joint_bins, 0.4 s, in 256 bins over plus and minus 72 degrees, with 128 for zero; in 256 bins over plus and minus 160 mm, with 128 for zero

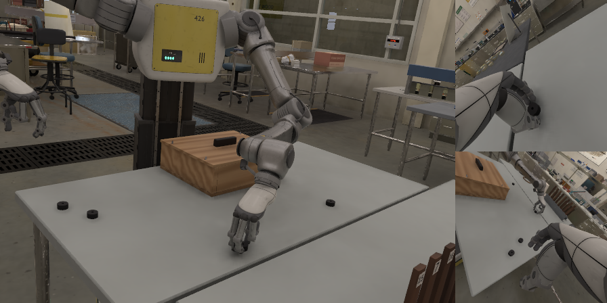R joints 81 115 -127 113 -27 32 81, 380 -480 212, 0 0 -100, 57 82 0, 69, tips 12 8 134, 26 93 136, 7 94 136, -11 44 71. L joints 43 20 -50 75 44 -50 1, 709 22 17, 2 -2 -100, -66 75 -3, 35, tips 14 -25 134, 25 -76 135, 7 -76 135, -11 -43 71. Torso joints 794. Base. Camera 1530 -373 529, -89 36 -30, 34 93 10

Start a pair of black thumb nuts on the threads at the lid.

128 128 128 128 128 128 128 169 128 128 128 128 128 128 128 128 128 128 128 128 128 128 128 128 128 128 128 58 128 125 128 128 133 128 128 133 128 128 128 128 128 128 128 128
